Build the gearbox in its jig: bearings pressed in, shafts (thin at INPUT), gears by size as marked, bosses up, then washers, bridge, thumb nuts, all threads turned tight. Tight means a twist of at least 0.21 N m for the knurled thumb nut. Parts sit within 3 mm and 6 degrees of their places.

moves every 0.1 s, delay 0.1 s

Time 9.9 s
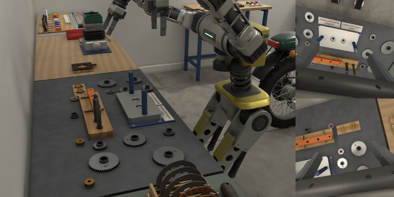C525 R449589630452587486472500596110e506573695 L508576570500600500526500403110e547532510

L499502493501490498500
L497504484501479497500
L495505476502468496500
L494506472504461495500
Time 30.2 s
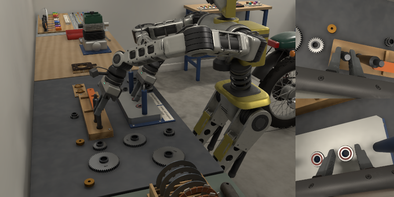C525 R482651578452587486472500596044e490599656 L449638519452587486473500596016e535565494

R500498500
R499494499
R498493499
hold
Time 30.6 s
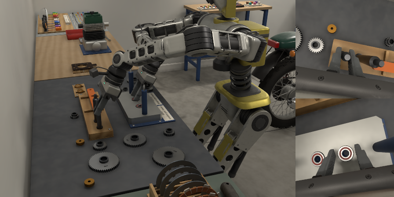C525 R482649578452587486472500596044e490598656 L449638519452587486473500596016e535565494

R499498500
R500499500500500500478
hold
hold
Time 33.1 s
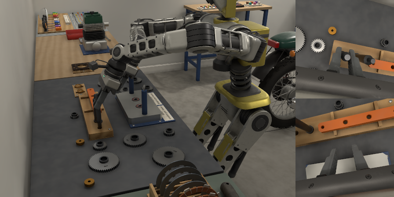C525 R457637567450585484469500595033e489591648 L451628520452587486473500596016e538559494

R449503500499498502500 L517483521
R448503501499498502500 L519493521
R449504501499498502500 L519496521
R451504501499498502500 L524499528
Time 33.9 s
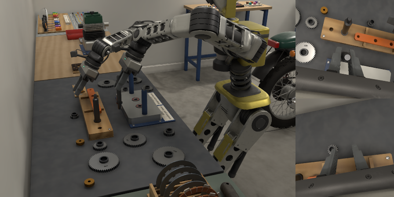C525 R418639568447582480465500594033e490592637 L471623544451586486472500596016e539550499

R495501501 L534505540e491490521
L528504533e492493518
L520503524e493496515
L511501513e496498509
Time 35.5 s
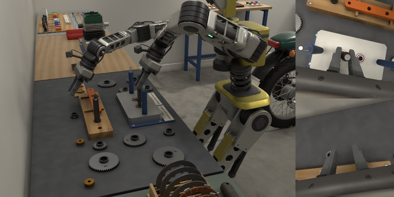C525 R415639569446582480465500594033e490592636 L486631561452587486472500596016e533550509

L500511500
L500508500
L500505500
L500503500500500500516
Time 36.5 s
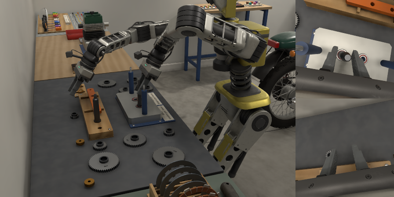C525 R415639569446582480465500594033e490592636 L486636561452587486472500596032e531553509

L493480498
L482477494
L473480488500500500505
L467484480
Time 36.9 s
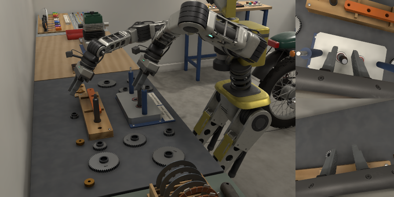C525 R415639569446582480465500594033e490592636 L481629559452587486472500596033e534549507

L467489474
L467493469
L467495467e504507489
L469497466e503507491
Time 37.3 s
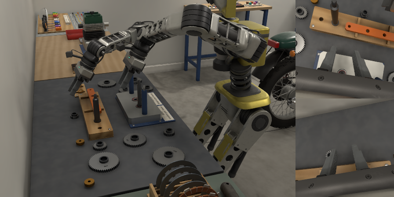C525 R415639569446582480465500594033e490592636 L467624548452587486472500596037e535552502

L471497468500501500500e501508493
L476498474
L483499482
L491499491
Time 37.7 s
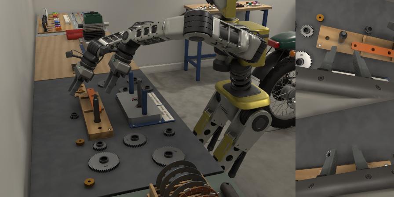C525 R415639569446582480465500594033e490592636 L455624536452587487473500596037e535556500

hold
hold
hold
hold
hold
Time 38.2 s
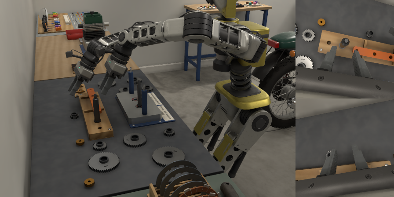C525 R415639569446582480465500594033e490592636 L454623535452587486473500596037e535556500

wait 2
L496509499
L490518497
L486525495
L485525495
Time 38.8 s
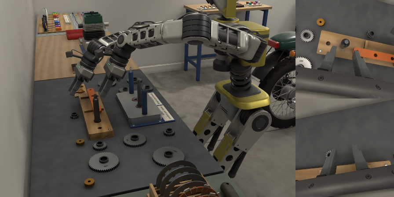C525 R415639569446582480465500594033e490592636 L451628534452587486473500596037e533560501

L487523496
L489518497
L493512498
L497506499
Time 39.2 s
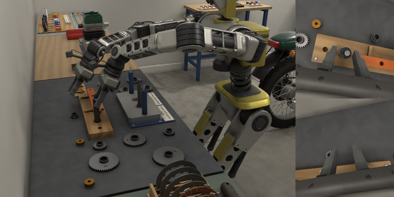C525 R415639569446582480465500594033e490592636 L446637533452587486473500596037e529566503

L499502500
hold
hold
L500500500500500500463
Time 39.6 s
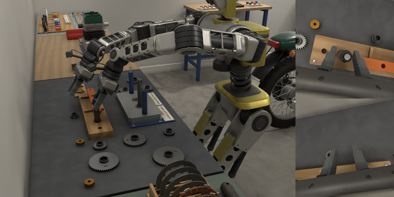C525 R415639569446582480465500594033e490592636 L446638532452587486473500596037e529566503

hold
hold
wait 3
L500489500
L500478500
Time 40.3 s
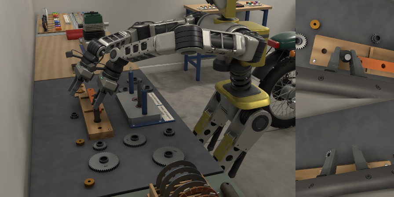C525 R415639569446582480465500594033e490592636 L446637532452587486473500596021e529566503

L502468504
R500499500 L507467508
L515472518e506479503
L521480527e505479506
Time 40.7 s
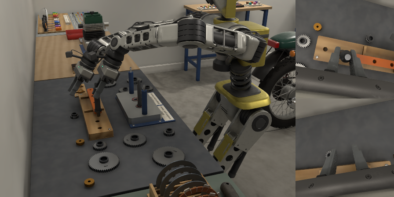C525 R415639569446582480465500594033e490592636 L449625536452587486473500596021e532558503

R501500500500499500500 L525488534e502483509
L527494536500499500500e501485511
R500500500 L529499538
L531502540
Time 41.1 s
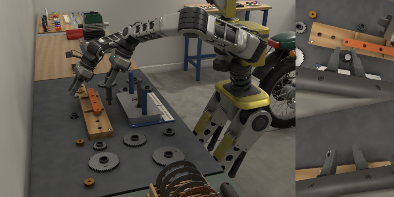C525 R415639569447582479464500593033e490592636 L460622551452587486472500596021e533552508

L531503541
L531504541
L531504541
L529504538
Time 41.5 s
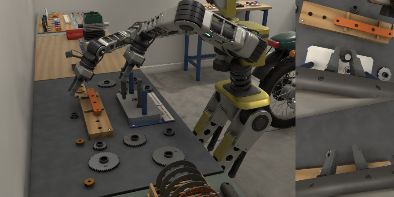C525 R415639569447582479464500593033e490592636 L474624568452587486472500596021e530549516

L523503531
L517502522e497495518
L509501512
L503500504
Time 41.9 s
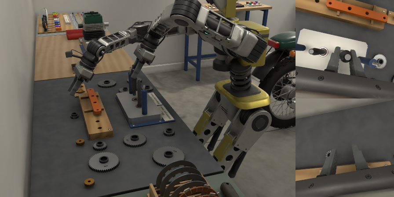C525 R415639569446582479464500593033e490592636 L481625578452587486472500596021e529547524

hold
hold
L501504500
L502510500
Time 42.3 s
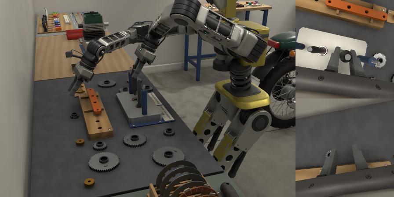C525 R415639569447582479464500593033e490592636 L481626578452587486472500596021e529547524

L502511501
L501509501
L500507500
L500507500
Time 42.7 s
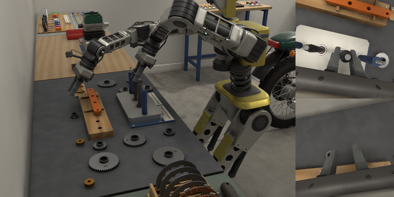C525 R415639569447582479464500593033e490592636 L482630578452587486472500596021e527549525

L500509500
L501511500
L500510500
L500507500
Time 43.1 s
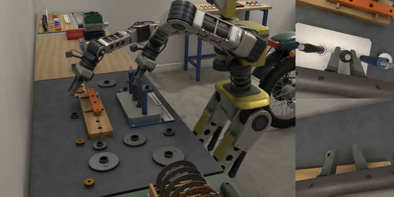C525 R415639569447582479464500593033e490592636 L482635578452587486472500596021e526552525

L500505500
L500503500500500500515
hold
hold
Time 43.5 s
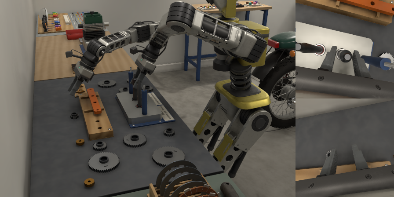C525 R415639569447582479464500593033e490592636 L482636578452587486472500596036e525553526

hold
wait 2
L501487500
L503473500
L508461499e515477493
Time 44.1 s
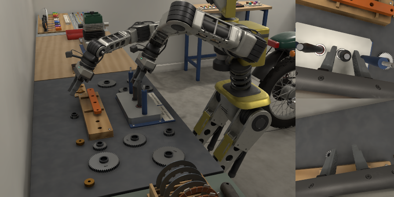C525 R415639569447582479464500593033e490592636 L482631578452587486472500596036e527550524

R500501499 L513458495e519474490
R502503492500501500500 L517463483
R505507483500502500500 L518474469
R508510475500504500500 L518486457
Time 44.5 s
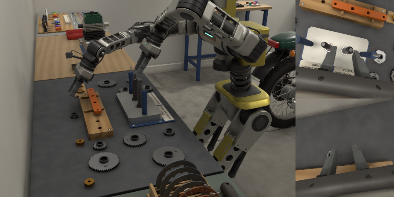C525 R416641565446582480465500594033e490593633 L489616571452587486472500596036e536541515

R508512472500506500500 L517494450500500500515
R508510475500505500500 L516500447
R506508481500504500500 L515503446e535507455
R503504491 L514506447e537511458
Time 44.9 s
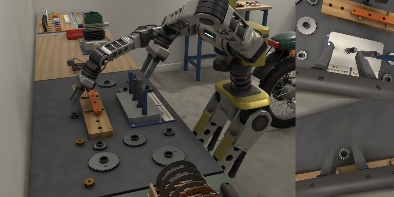C525 R419645555445582484472500596033e494594620 L495615549452587486472500596051e549542495

R501501497 L513510448e539517459
L512513448e540523462
L511515448
L510518449e541540465
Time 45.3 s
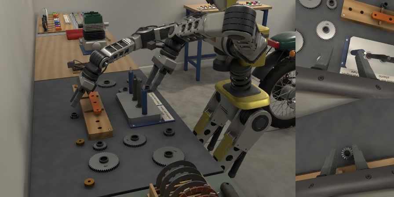C525 R419645554445582484473500596033e495594619 L500620527452587487472499596051e566552478

L510522450e542549468
L511524451e544547476
L512526451e545544484
L513526453
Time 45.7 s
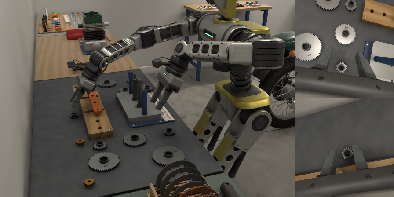C525 R419645554445582484472500596033e495594619 L504630506452587487472499596051e585572467

L514527453
L514527455
L514526457
L512522465
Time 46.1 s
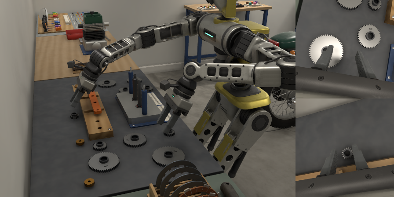C525 R419645554445582484472500596033e495594619 L510641487452587487472500596051e602583466

L509516475
L505508487
hold
hold
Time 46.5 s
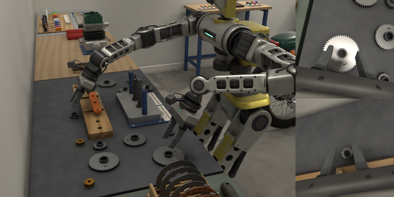C525 R419645554445582484472500596033e495594619 L513646480452587486472500596051e607586467

hold
hold
R500511500
R499522500
R499526500
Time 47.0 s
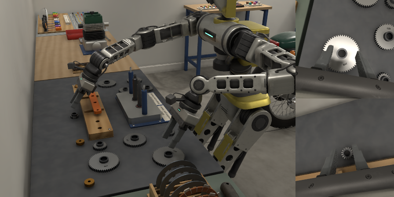C525 R419650554445582484472500596033e496596618 L513646480452587486472500596051e607586467

R499521500
R500514500
R500508500
hold
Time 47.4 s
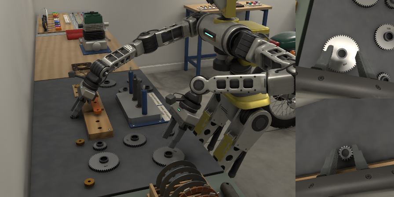C525 R419656554445582484473500596033e497599616 L513646480452587486472500596051e607586467

hold
R500500500
R500500500500500500467
hold
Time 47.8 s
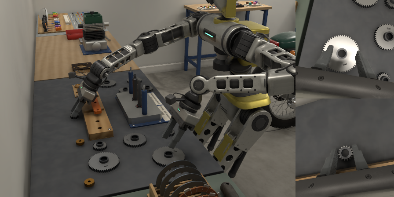C525 R419656554445582484472500596025e497599615 L513646480452587486472500596051e607586467

hold
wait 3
R501489500
R504476500
R513466501 L500500500
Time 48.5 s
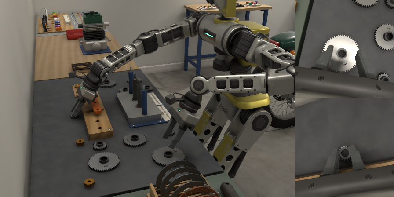C525 R419653554445582484472500596025e496597618 L512646480452587486472500596051e607586467

R525463502
R534465503
R539469504
R543473505
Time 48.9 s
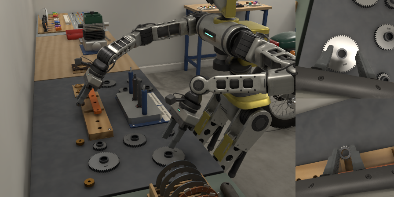C525 R431639555445582484472500596025e491591631 L512646480452587486472500596051e607586467

R544474505
R544475505
R544475506
R544475506
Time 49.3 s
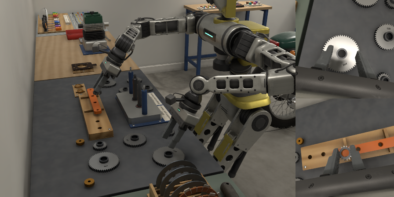C525 R449628557445582484472500596025e489585638 L512646480452587486472500596051e607586467

R545475506500499500500
R545476506
R546480506
R547487506
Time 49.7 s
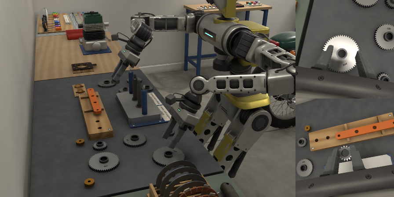C525 R468618559444581483471500596025e489581640 L512646480452587486472500596051e607586467

R546495505
R538501504
R527504503
R514504502
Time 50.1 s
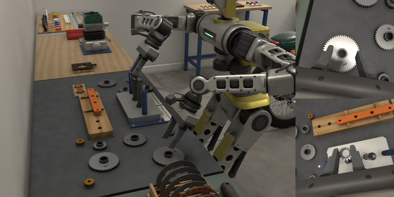C525 R485616561444581483471500596025e489580637 L513646480452587486472500596051e607586467

R505502501
hold
hold
R500506499 L500511499
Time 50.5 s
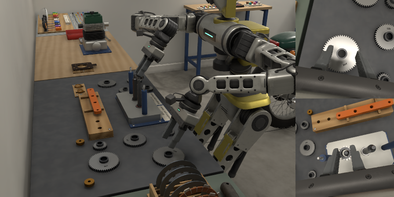C525 R487616562445582483472500596025e489580637 L512646480452587486472500596051e607586467

R499512499 L500521499
R499515499 L500524499
R499513500 L500521499
R500510501 L500514499
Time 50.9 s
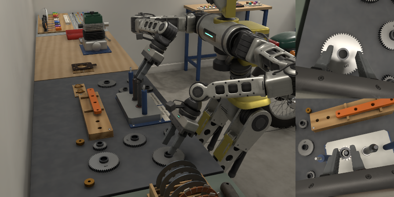C525 R487621561445582483471500596025e489583637 L512654480452587486472500596051e605585466

R500509500 L500508500
R500508500
R500506500 L500501500500501500460
R500505500 L500500500500501500460
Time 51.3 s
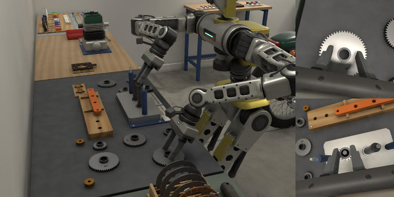C525 R487625561445582483471500596025e489585637 L512657479452587486472500596051e604585466

R500507500 L500500500500500500460
R500516500e500506501
R500526500e500510500 Le501501500
R500534500
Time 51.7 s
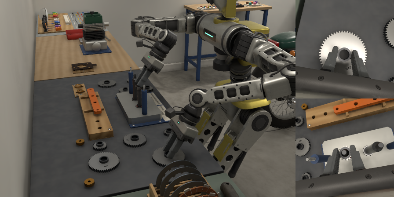C525 R487630561445582483471500596025e489588637 L512657479452587486473500596031e604585466

R500537500
R501531500
R501522500
R500512500
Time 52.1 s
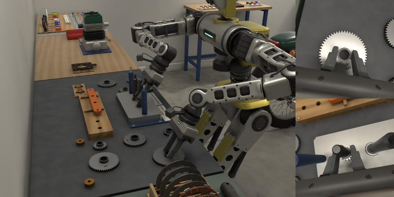C525 R487644561445582483472500596025e490595637 L512657479452587486473500596031e604586466

R500505500500500500511
hold
hold
hold
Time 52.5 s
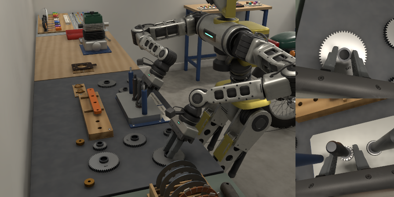C525 R487646561445582483472500596036e490595637 L512657479452587486473500596031e604586466

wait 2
R497488499 L499488503
R491475497 L498475507
R480465495500500499500 L494462517
R470464496 L493458527
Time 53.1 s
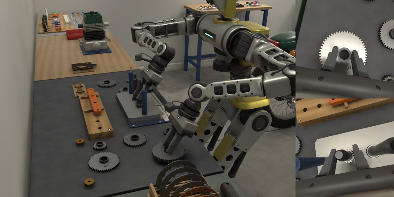C525 R483637560445582483472500596036e489591638 L512649483453587487473500596031e604585466

R467470505500500499500 L490458534
R469478517501500499500 L488461538
R473487532 L487463540
R476493544500500499515 L487464540
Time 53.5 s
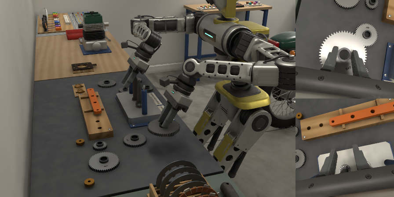C525 R470627567446583484472500596036e488585647 L508633498452587486473500596031e593579466

R480498551 L488465541
R483501553500501499500 L488467542
R484504553501501498500 L489469543
R484505553 L489472544
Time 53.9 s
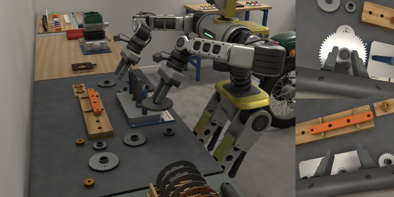C525 R462628589448584485472500596051e492586669 L503620516452587486472500596031e576569469

R484506553e519499550 L489476546e456471521
R483508552500500499500e522499547 L488480548e455471527
R481511551500500498500e524501541 L487484549e455474532
R480514549501500498500 L485488550e456478535
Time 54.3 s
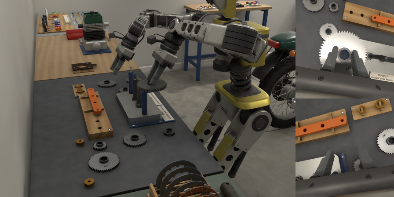C525 R455631611450585485472501596051e501587689 L498612536452587486472500596031e557557480

R480517548 L484492550e457483539
R482520548501500499500 L484496550500499500500e460487541
R483521547 L483500549e463492543
R484521544500501499500 L482504549500500501500e466496544
